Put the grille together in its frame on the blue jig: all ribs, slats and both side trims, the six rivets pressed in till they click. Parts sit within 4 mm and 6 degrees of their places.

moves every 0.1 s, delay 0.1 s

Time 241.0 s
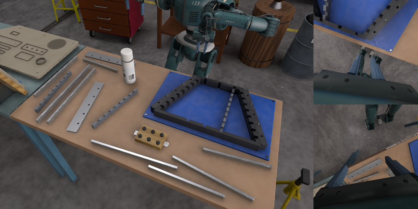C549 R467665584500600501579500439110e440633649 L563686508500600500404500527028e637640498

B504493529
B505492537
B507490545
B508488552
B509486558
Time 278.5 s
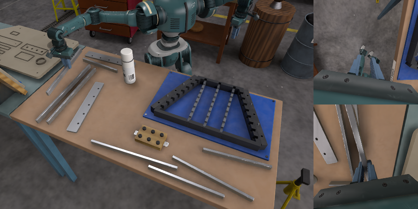C549 R377709499500600501402500517011e405663567 L619686548500600501436500423028e658640612

R544500469500490499500e498503484
R544500469500490499500e498502481
R544501469500490500500e498500478
R545500470500490500500e498497475
R546500471500489499500e499498473 Le500500500
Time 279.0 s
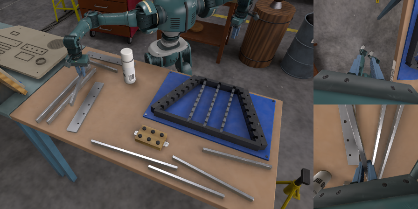C549 R401709482499600501400499498011e404663555 L619686548500600501436500423028e658641612

R546499472499489499500e501499470
R546499473499490500500e502498471
R547501475500490500500
R549500476500490500500
R549500478500490500500
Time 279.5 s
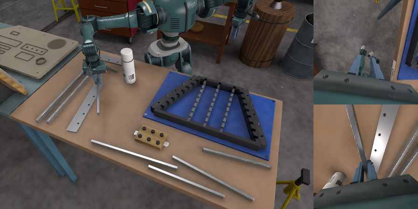C549 R427709467499600501402500478011e406662537 L619686548500600501436500423028e658640612

R549499479500490499500
R550499480500490499500
R551500482499490500500
R551500484499490500500
R551500485500489499500
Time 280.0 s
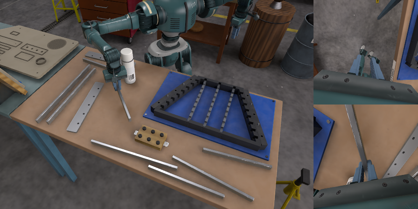C549 R455709457499600501409499459011e414659516 L619686548500600501436500423028e658640612

R552500486500489499500
R552500488500490500500
R553499489500490500500e528495466 Le500500500
R553499490499490499500e531493468
R554499492499490499500
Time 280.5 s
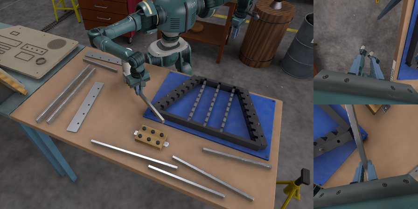C549 R484709450499600501419500442011e429657497 L619686548500600501436500423028e658640612

R554500494500490500500
R554500495500490500500
R553500496500490499500
R553500497500490499500
R554500497499490500500
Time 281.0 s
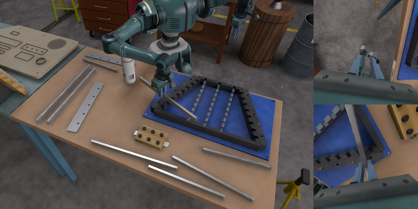C549 R514709447499600501431501427011e451656482 L619686548500600501436500423028e658640612

R554500497499490500500
R554499497500490500500
R553499497500490499500
R554500497499490499500
R553501497499490500500e551497499
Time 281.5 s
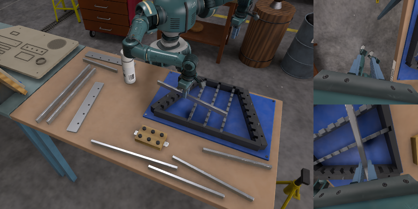C549 R544709446499600501447500415011e479656476 L619686548500600501436500423028e658640612

R550504498500491500500e552498502
R545508498500492499500
R531514498500494499500
R517516498499497500500
R506510499499499500500
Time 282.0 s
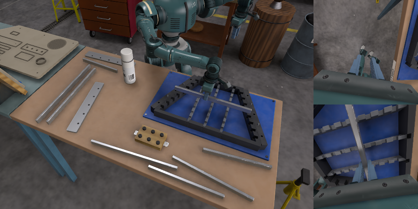C549 R567714445499600501460501408011e501658478 L619686548500600501436500423028e658640612

R501503500
hold
hold
hold
R501506499
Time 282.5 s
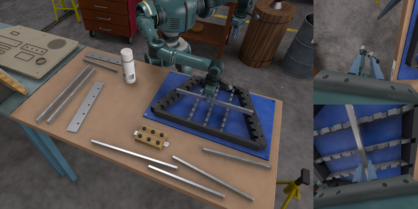C549 R568716445499600500460500408011e501659478 L619686548500600501436500423028e658640612

R502512498
R502512499
R500508500
R499504501
R497502501500499500500
